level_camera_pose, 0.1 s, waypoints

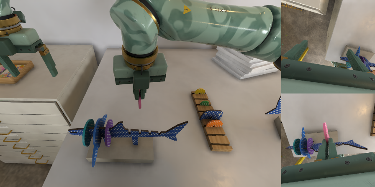R -3 260 270, -1 99 17, 99 -1 11, 5. L -327 236 346, 0 100 0, 100 0 0, 110. Base. Head 0 43. Camera 485, 0 69 73, 100 0 0
R499565318499599517599499511005 L418559336500600500600500500110 B500500500 E500500

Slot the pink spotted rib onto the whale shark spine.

R494565315500599517600500500000 B500501500
